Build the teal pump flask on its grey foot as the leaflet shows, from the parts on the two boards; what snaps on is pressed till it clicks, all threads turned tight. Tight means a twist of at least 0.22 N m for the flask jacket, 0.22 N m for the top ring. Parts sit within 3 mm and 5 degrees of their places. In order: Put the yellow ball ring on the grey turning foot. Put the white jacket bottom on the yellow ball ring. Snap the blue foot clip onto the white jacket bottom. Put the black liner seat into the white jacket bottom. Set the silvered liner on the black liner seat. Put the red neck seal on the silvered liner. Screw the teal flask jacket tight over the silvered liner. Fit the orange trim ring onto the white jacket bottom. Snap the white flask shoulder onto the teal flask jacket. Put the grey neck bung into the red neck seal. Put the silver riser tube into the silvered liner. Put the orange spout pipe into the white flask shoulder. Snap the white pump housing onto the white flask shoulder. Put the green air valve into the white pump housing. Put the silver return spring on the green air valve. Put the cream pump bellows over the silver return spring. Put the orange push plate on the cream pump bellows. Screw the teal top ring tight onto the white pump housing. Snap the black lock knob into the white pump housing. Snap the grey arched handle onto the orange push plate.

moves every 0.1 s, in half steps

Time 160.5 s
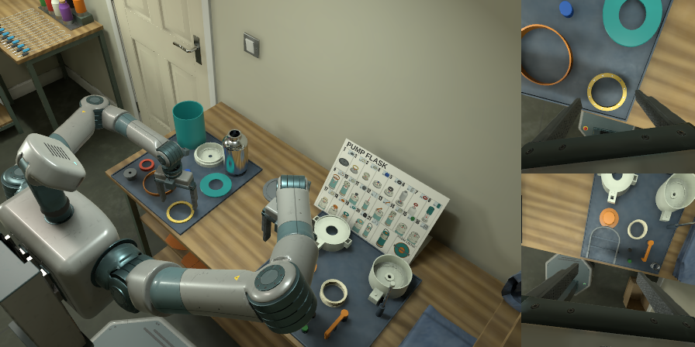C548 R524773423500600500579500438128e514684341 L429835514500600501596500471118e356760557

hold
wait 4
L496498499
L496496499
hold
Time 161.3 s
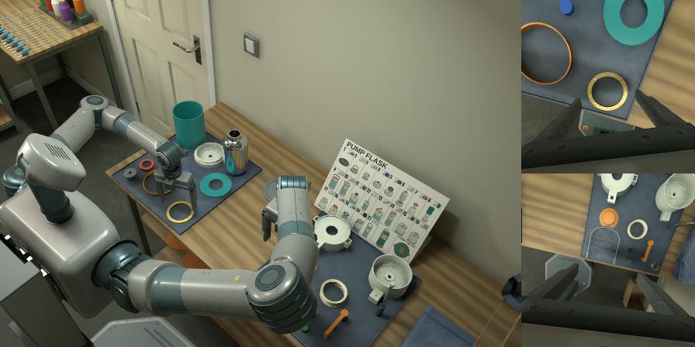C548 R524773423500600500579500438128e514684341 L428836514500600500596500471118e356760557

hold
hold
L496502501
L496516501
L496534501
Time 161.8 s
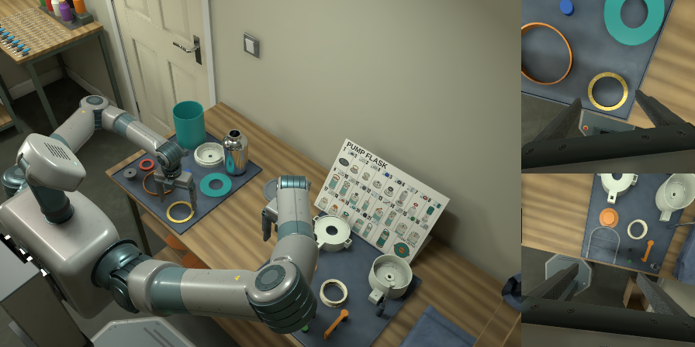C548 R524773423500600500579500438128e514684341 L428836514500600500596500471118e355760557

L496546501e499524496
L499552503e499526496
L498548501
L498542501
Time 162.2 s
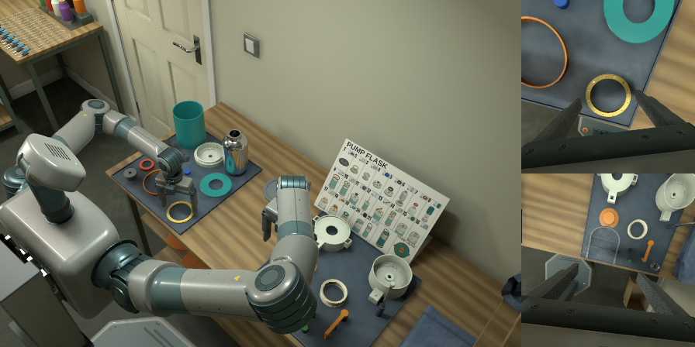C548 R524773423500600500579500438128e514684341 L428844514500600500596500471118e355765557

L497532499
L498524501
hold
L497508499
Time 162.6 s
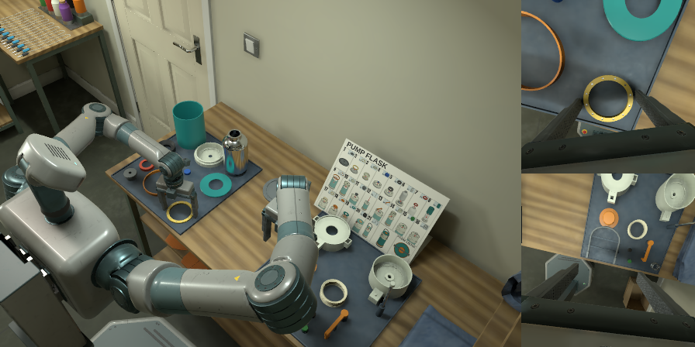C548 R524773423500600500579500438128e514684341 L428849514500600500596500471118e355767556

hold
hold
L497498499498500501500
L497494499
hold
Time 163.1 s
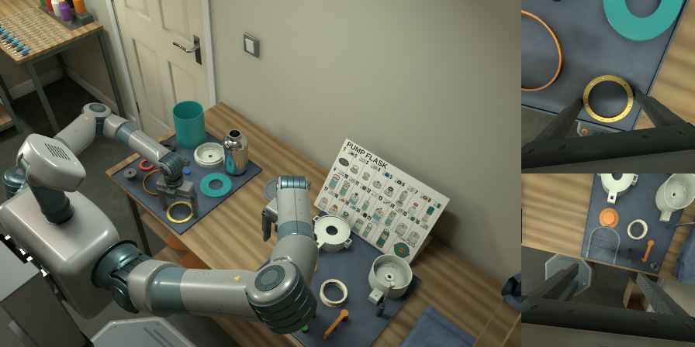C548 R524773423500600500579500438128e514684341 L428849514500600500596500471118e355767556

hold
hold
L497496499499500498482
hold
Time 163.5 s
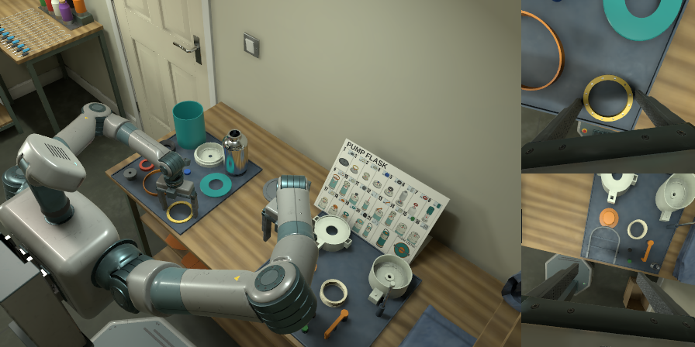C548 R524773423500600500579500438128e514684341 L428848514500600499596500471106e355767556

hold
hold
L498498501500500500494
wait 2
R496492499 L498494501
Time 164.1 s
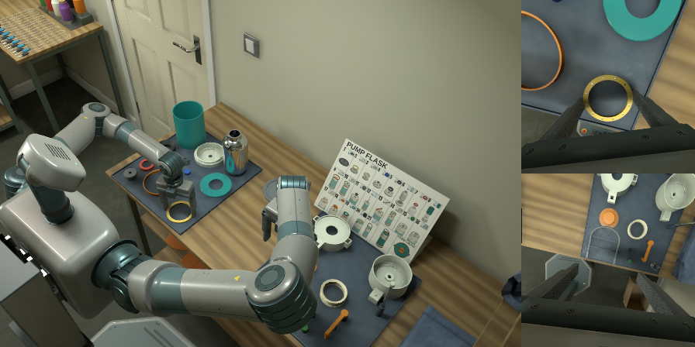C548 R524773423500600500579500438128e514684341 L428848514500600499596500471105e355767556

R496480499e502480506 L497482499e502480499
R496462501e502462506 L497464499e502462499
R497444499e502446506 L497444499e502446499
R496432499e500440506 L496434499e503440501
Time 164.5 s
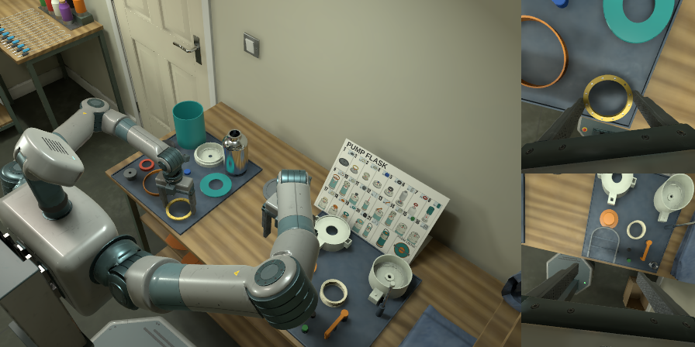C548 R524767423500600500579500438128e514679341 L428842514500600499596500471105e355762556

R497432499e499440504 L496432499e503440501
R497438499e500442506 L498440501e502444499
R497446499e502444508 L498448501e502448499
R497460499e507452508 L498460501e501456497
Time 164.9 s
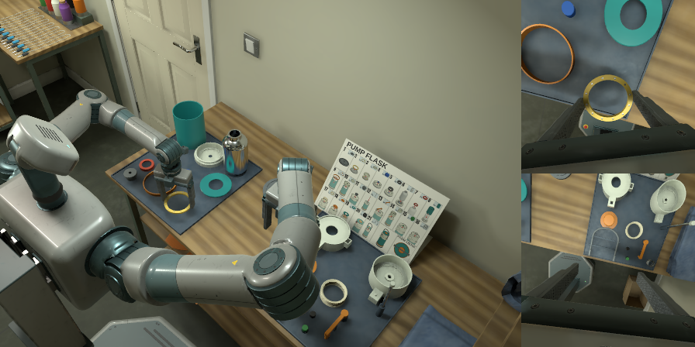C548 R524758423500600500579500438128e513670341 L428833514500600499596500471105e355753556

hold
R496490499
hold
hold
hold
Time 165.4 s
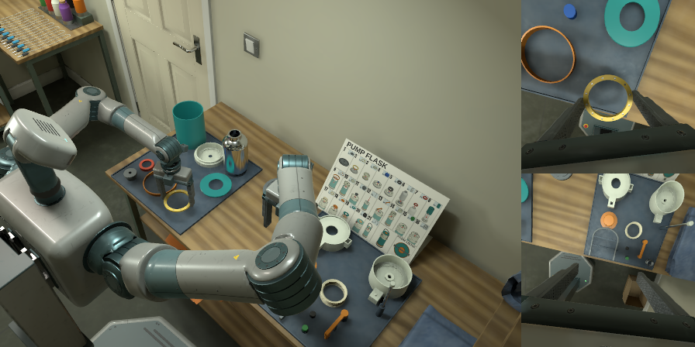C548 R524756423500600500579500438128e514666341 L428831514500600499596500471105e355749556

B506497498
B517491493
B529485488
B539480484
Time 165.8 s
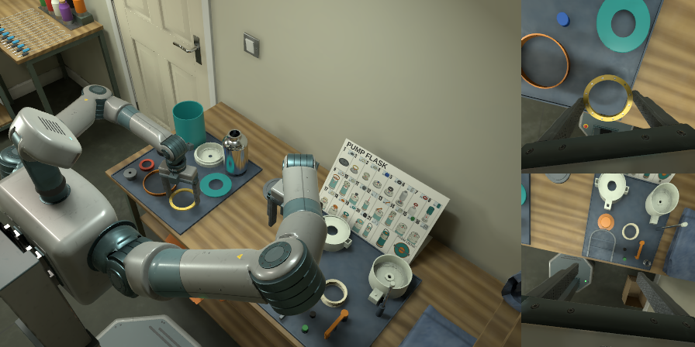C548 R529755423500600500577500437128e520666342 L436830516501600499595499469105e364749560

B544476482
B544476482
B539479485
B529485488
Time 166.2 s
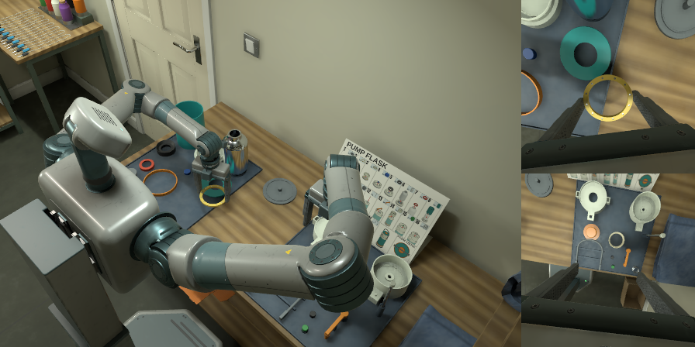C548 R551757424499600500574500433128e536666342 L461831521500600499594500465105e393749568

B516491493
hold
R489492499
L496498499
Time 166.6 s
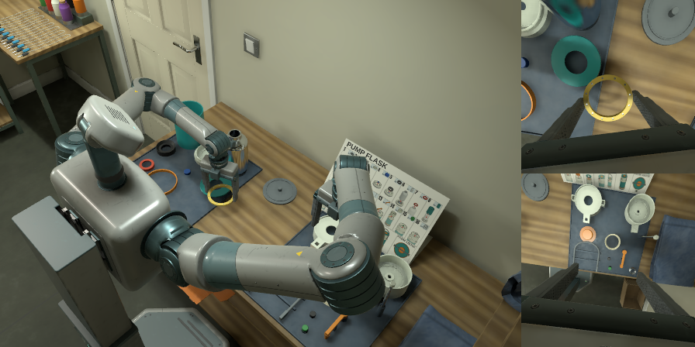C548 R555756422500600500573500432128e539666341 L468830522500600499593500463105e398749570

hold
hold
hold
hold
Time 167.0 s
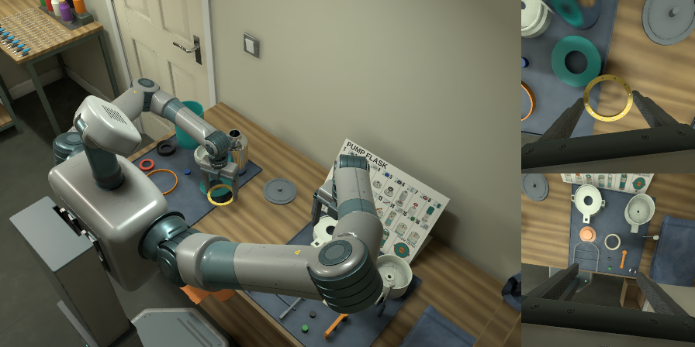C548 R556756423500600500573500432128e539666342 L468831522500600499593500463105e399749570

hold
hold
hold
hold
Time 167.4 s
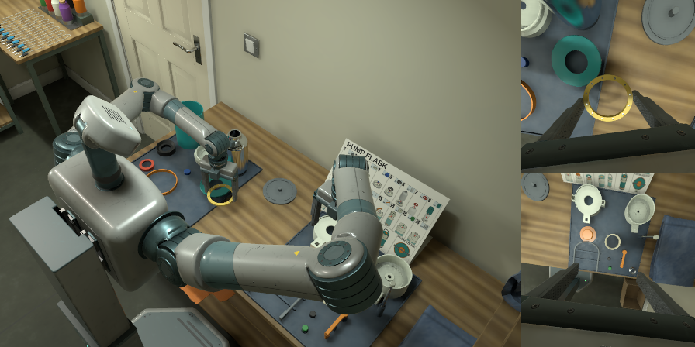C548 R556756423500600500573500432128e539666342 L468830522500600499593499463105e399749570

hold
L500478500
L508458504
L531450513500498500500
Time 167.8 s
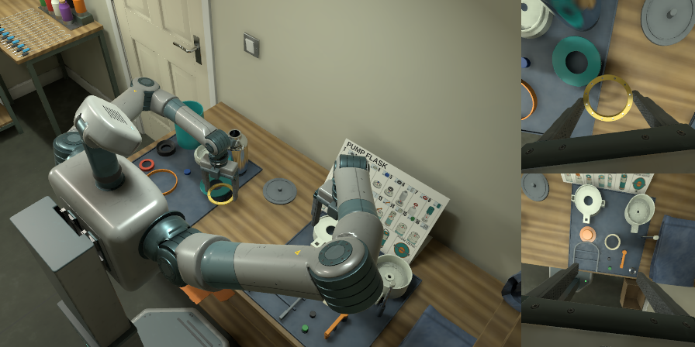C548 R556756423500600500573500432128e539666342 L468829522500600499593500463105e399748570

L561456527
L596476539500496500500
L620498551500494500500
L635518557e594504465
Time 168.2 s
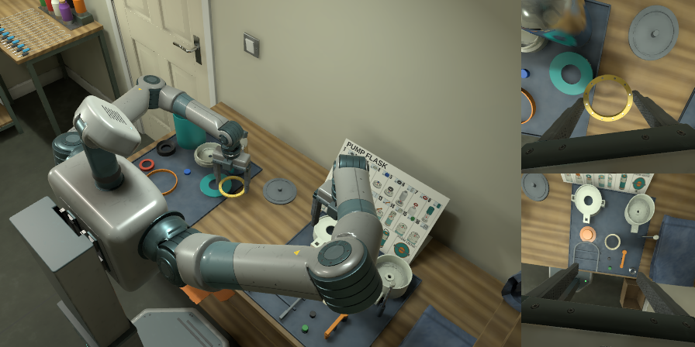C548 R556756423500600500573500432128e539666342 L482824527499600499594500465105e408745568

L640530559501494497500e600510457
L640538559503494497500e604514449
L638544560503494497500
L633548557503494497500
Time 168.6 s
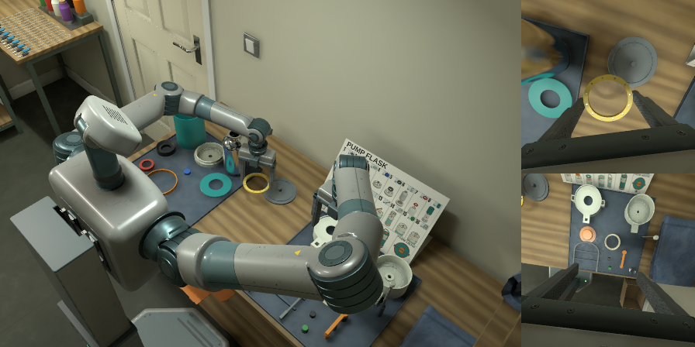C548 R556756423500600500573500432128e539666342 L505829537499600498595501468105e424747560

L628550555501494497500
L608544546
L585536537503496497500
L551522524
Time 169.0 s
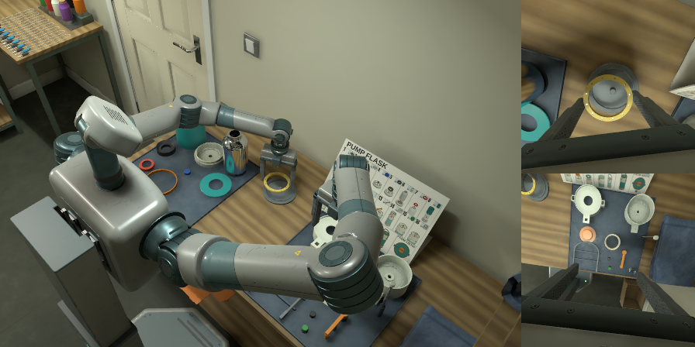C548 R556756423500600500573500432128e539666342 L523837545499600498596501471105e440752548

hold
hold
hold
hold
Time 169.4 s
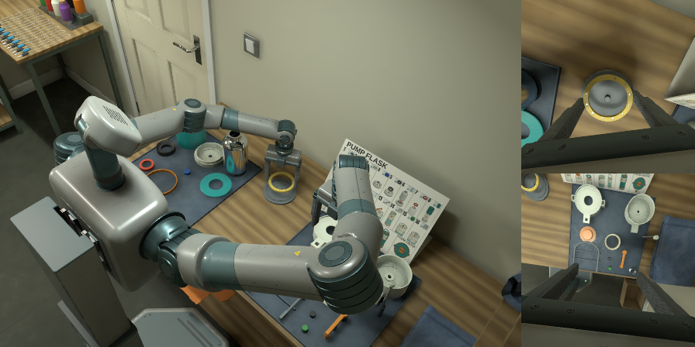C548 R556756423500600500573500432128e539666342 L527838546500600500596500471105e443752546

hold
L494512494
L490524488
L489532485498500501500
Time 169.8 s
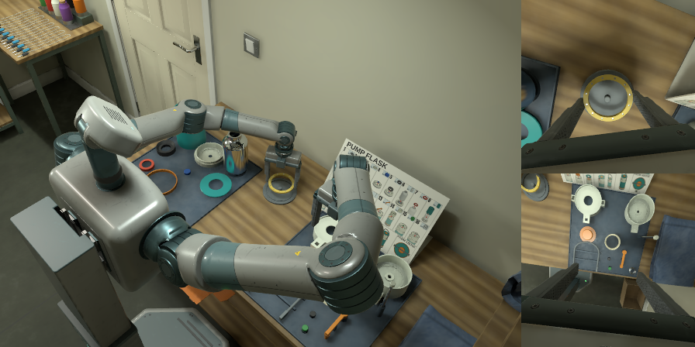C548 R556756423500600500573500432128e539666342 L526840546500600500596500471105e443754546

L490530488
L493526492e505512488
L494522495
L497518497
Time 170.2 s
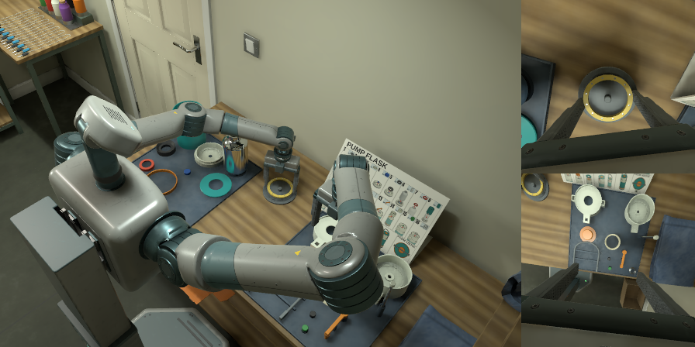C548 R556756423500600500573500432128e539666342 L526845544500600499596500471105e443756545

L495516497
L496510499
hold
hold
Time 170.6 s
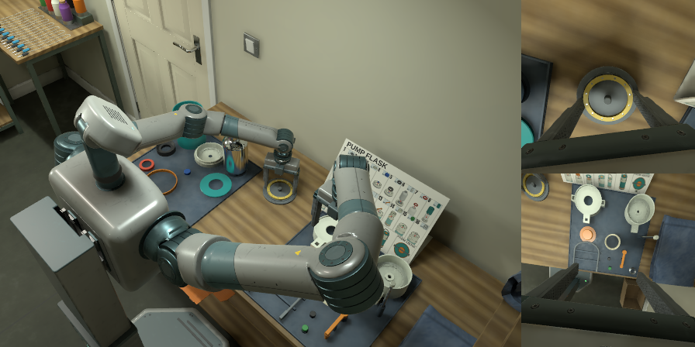C548 R556756423500600500573500432128e539666342 L525847544500600499596500471105e443757544

L496500501500500500510
hold
L496496501
L498476501
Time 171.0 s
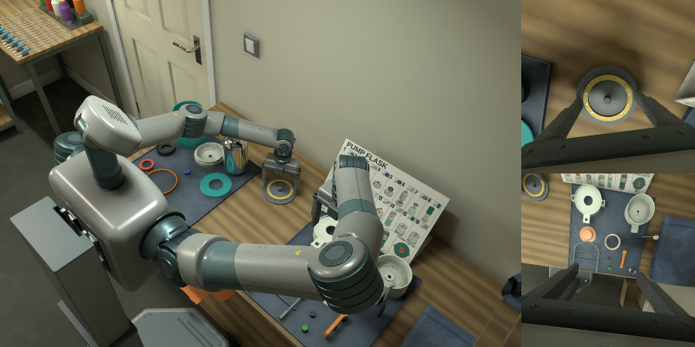C548 R556756423500600500573500432128e539666342 L525847544499600499596500471115e443757544

L496446501
L496404501
L490370503e485430534
L480348508500496500500e478414543
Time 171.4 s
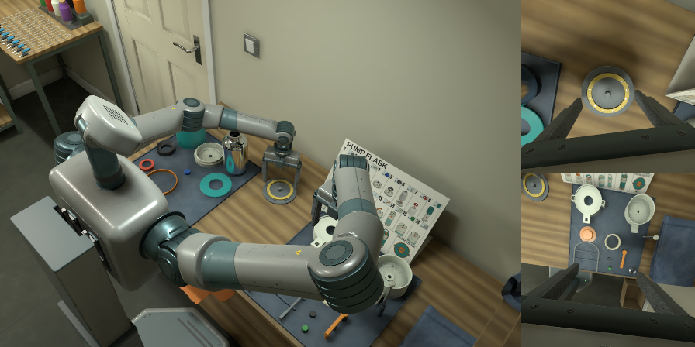C548 R556756423500600500573500432128e539666342 L525835544500600499596500471115e441751548

L466338519500492500500e465410549
L448340529500488500500e450414553
L433346540500486500500e442416556
L415356551500482500500e425422557
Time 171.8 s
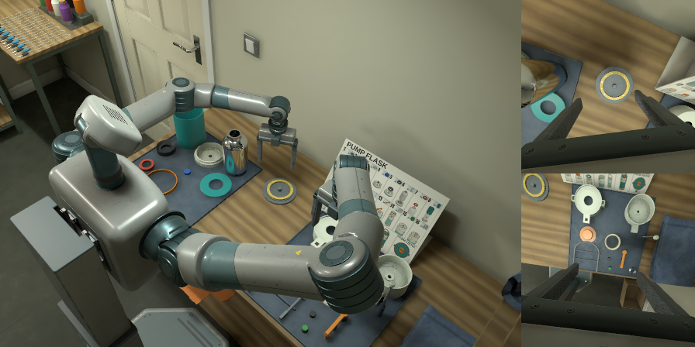C548 R556756423500600500573500432128e539666342 L519810549500600500597499477115e433736557

L401366558499478503497e413426556
L389380566499476503500
L378396573499472503494
L370416580500470500500
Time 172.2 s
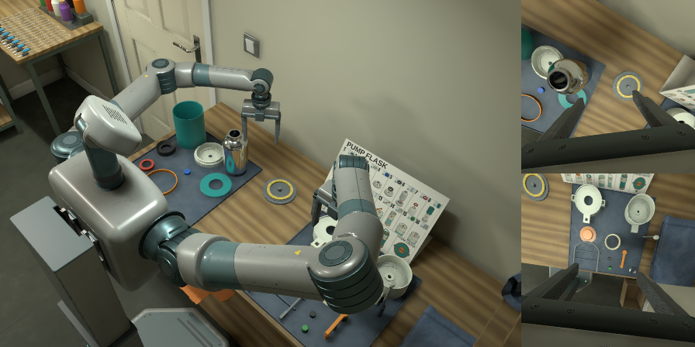C548 R556756423500600500573500432128e539666342 L502790559500600500599500489106e417725566

L362434587500468500492
L354460589500468500500e368480539
L353484592499468503491
L356516589501468502500
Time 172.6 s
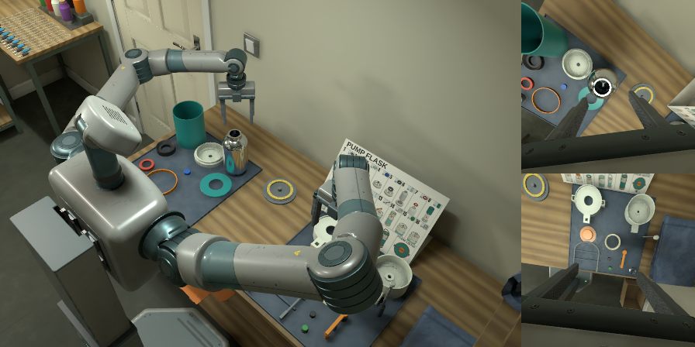C548 R556756423500600500573500432128e539666342 L483782571501600500600499505089e395721573

L363548584501468502491
L377582576501472502500
L393608567500476500500
L415634549500482500500e429556499
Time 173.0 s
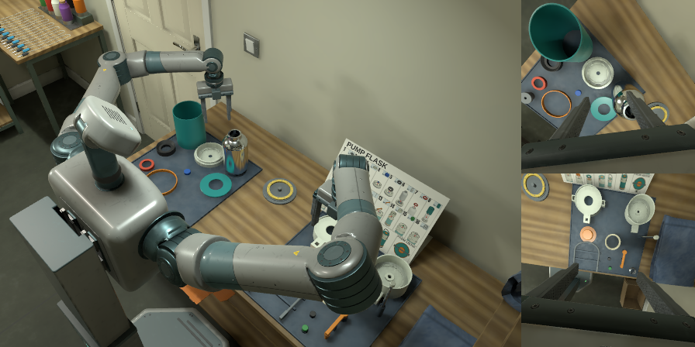C548 R556756423500600500573500432128e539666342 L460793586500600500597500523080e375727576

L434650537500486500500
L455660524500490500500
L471660515
L483642507
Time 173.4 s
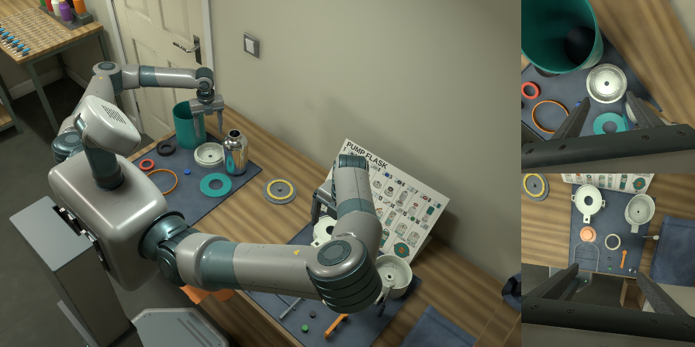C548 R556756423500600500573500432128e539666342 L452814591500600499596500529080e369738575

L492616502
L496574499502500499500
hold
hold
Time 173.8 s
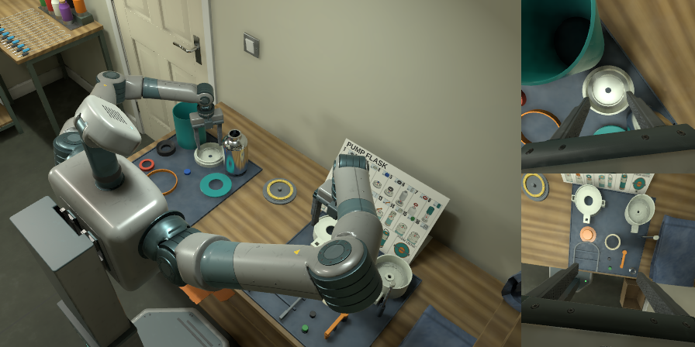C548 R556756423500600500573500432128e539666342 L450832592500600500595500530080e369745574

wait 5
L499498498
hold
hold
L500514500
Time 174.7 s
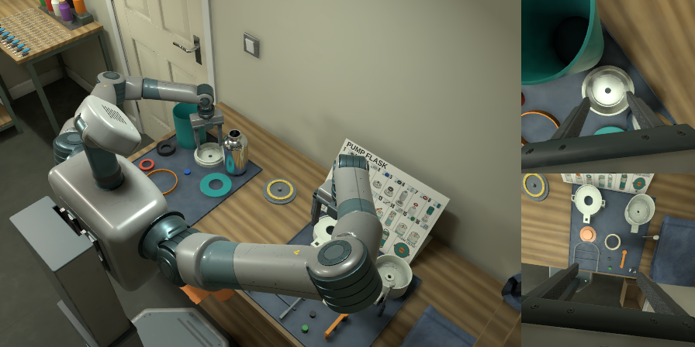C548 R556756423500600500573500432128e539666342 L451833591500600500595500530080e370746574

L498530501e512510498
L498544501
L498548501500498500500
L498550501
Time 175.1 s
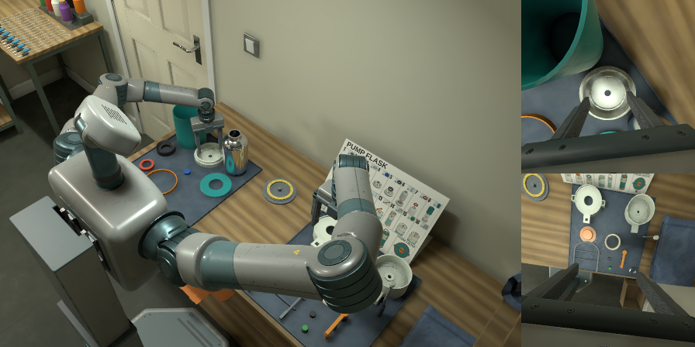C548 R556756423500600500573500432128e539666342 L451839592500600500595500530080e371748573

L498546501
L497532499
L497516499500500500522
hold
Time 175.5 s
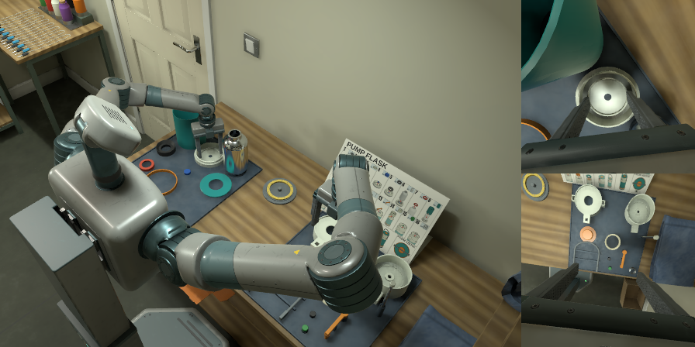C548 R556756423500600500573500432128e539666342 L451845592500600500595500531080e372751572

hold
hold
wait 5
L499476498
L499448498
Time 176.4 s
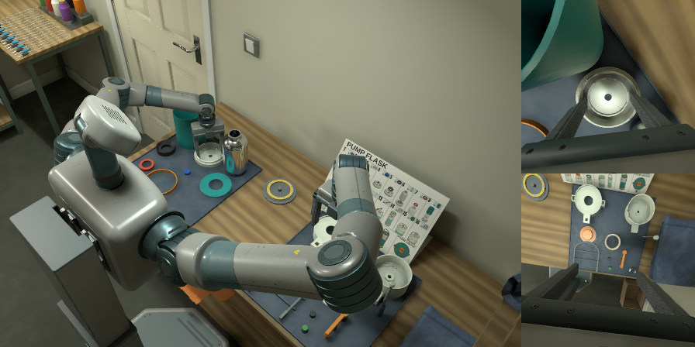C548 R556756423500600500573500432128e539666342 L451845592500600500595500531093e372751572

L500406500
L499374498e485440511
L497350497e483428512
L499336496e486424510
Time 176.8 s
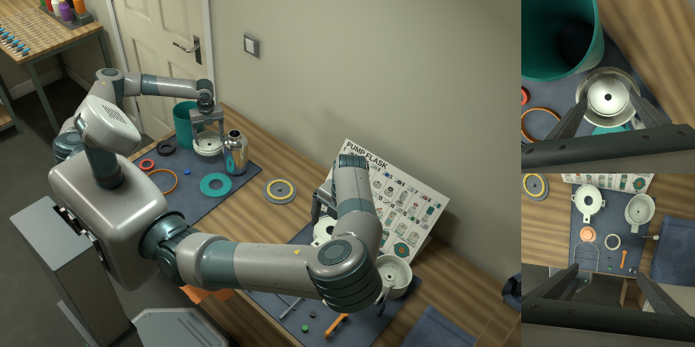C548 R556756423500600500573500432128e539666342 L451824592500600500595500531093e369742574

L503332495e499428509
L510332491e504424507
L526336482
L544342472
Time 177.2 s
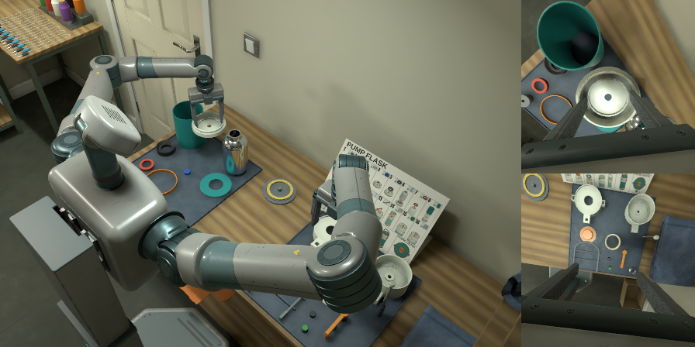C548 R556756423500600500573500432128e539666342 L453798590500600500595500531093e368730575

L569356458
L588372447
L610398436
L624424428e631458484
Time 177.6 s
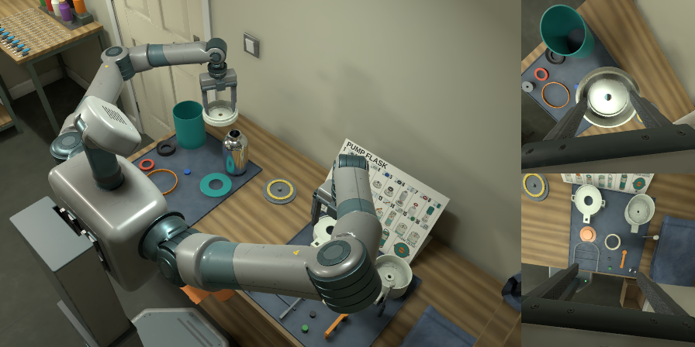C548 R556756423500600500573500432128e539666342 L468778582500600500595500531093e381721575

L635458422e635472477
L640486419502502499500
L638518419
L635542422
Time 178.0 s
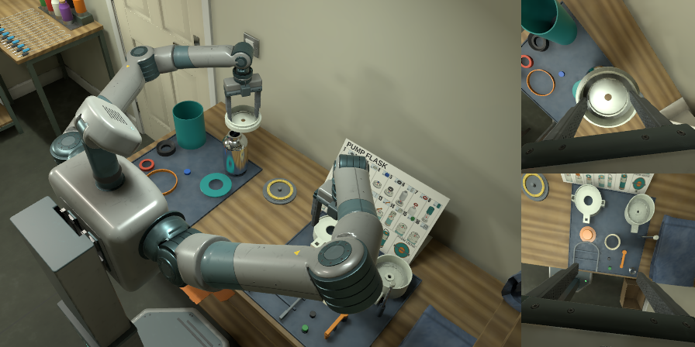C548 R556756423500600500573500432128e539666342 L488776571499600500595501530093e404718571

L626568427
L617590432e617548451
L603610441e602554450
L589626449
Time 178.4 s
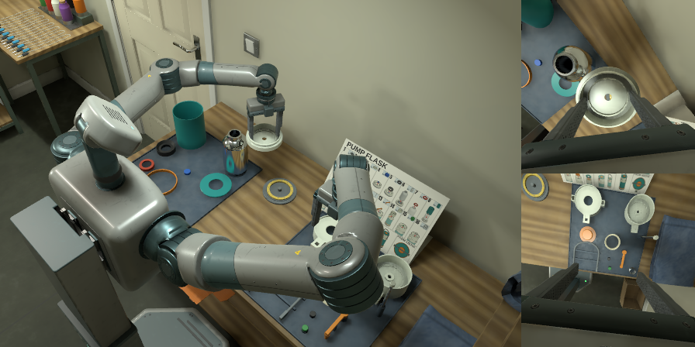C548 R556756423500600500573500432128e539666342 L510791559499600500595501530093e423724563

L573640458
L561648466
L544656474
L532658482e542592453
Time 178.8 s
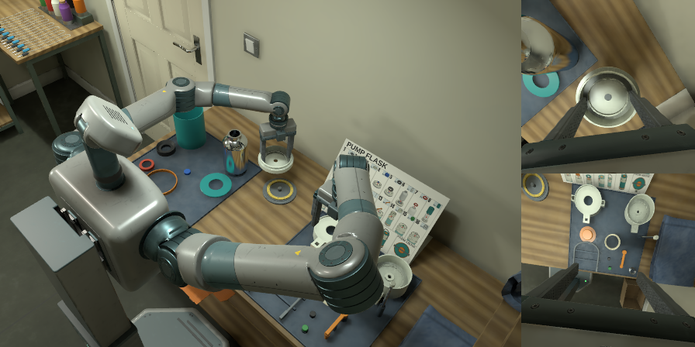C548 R556756423500600500573500432128e539666342 L521815553499600500595501530093e435737556

L517648488e531584459
L509626495501500497500e523570466
L502584499
L498544501
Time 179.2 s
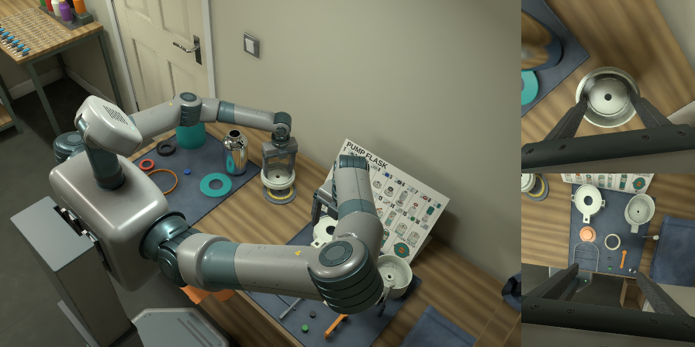C548 R556756423500600500573500432128e539666342 L523835552499600500595500530094e439749550

hold
hold
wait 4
L496496501
hold
